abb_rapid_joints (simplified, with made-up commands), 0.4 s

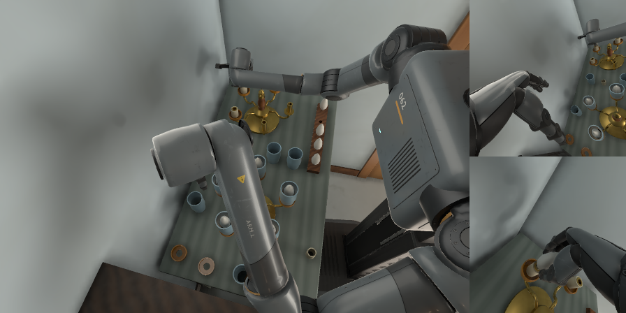R joints 14 29 6 73 -11 -88 87, 505 -583 177, 0 -2 -100, -9 -100 2, 29, tips 15 23 124, 26 69 125, 6 67 124, -13 42 57. L joints 53 35 -22 114 65 -96 12, 559 49 524, 0 -1 -100, -62 78 -1, 96, tips 17 13 122, 29 -106 123, 6 -107 125, -13 -40 67. Torso joints 850. Base. Camera 394 319 1018, 12 -51 -86, -99 -9 -8
T_ROB_R: MoveAbsJ [13.6,28.9,5.5,72.8,-10.8,-88.0,87.0], v10, fine, tool0;
T_ROB_R: g_MoveTo 28.9;
T_ROB_R: Set_thumb [14.6,22.5,123.5];
T_ROB_R: Set_index [25.6,69.3,124.7];
T_ROB_R: Set_middle [5.6,66.6,123.5];
T_ROB_R: Set_ring [-13.4,41.6,56.8];
T_ROB_L: MoveAbsJ [53.4,35.3,-22.3,113.6,65.0,-95.7,11.7], v10, fine, tool0;
T_ROB_L: g_MoveTo 96.0;
T_ROB_L: Set_thumb [16.9,13.0,121.8];
T_ROB_L: Set_index [29.1,-106.0,123.5];
T_ROB_L: Set_middle [5.6,-106.9,124.6];
T_ROB_L: Set_ring [-13.1,-40.1,67.0];
Set_torso [849.9];
Set_base [0.0,0.0,0.0];

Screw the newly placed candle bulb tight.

T_ROB_R: MoveAbsJ [6.1,32.1,5.3,81.1,-3.7,-77.1,69.8], v100, fine, tool0;
T_ROB_R: g_MoveTo 41.1;
T_ROB_R: Set_thumb [15.7,15.9,123.6];
T_ROB_R: Set_index [26.7,76.8,124.7];
T_ROB_R: Set_middle [5.6,74.9,123.6];
T_ROB_R: Set_ring [-13.4,40.6,60.8];
T_ROB_L: MoveAbsJ [53.5,35.3,-22.3,113.7,65.0,-95.8,11.8], v10, fine, tool0;
T_ROB_L: Set_thumb [16.9,12.7,122.0];
T_ROB_L: Set_ring [-12.9,-40.2,66.9];
Set_base [-0.1,0.0,0.0];
